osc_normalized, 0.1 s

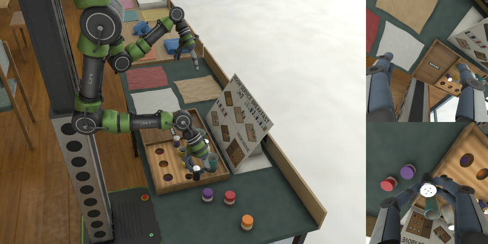R 355 -310 131, -1 -1 -100, -66 75 0, 24, tips 0 -20 145, 12 20 146, -12 21 146. L 447 252 302, 0 0 -100, 50 -87 0, 126, tips 0 75 145, 12 -74 147, -12 -74 147. Base. Camera 101 -1199 1135, 17 76 -63, 97 -22 -1

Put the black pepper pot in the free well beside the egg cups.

[-0.024, 0.088, -0.023, 0.000, 0.000, 0.000, 0.85, 0.000, 0.000, 0.000, 0.000, 0.000, 0.000, 0.000, 0.000, 0.000, 0.000, 0.000, 0.000, 0.000, 0.000, 0.000, -1.00, 0.000, 0.000, 0.000, 0.000, 0.000, 0.000, 0.000, 0.000, 0.000, 0.000, 0.000, 0.000]
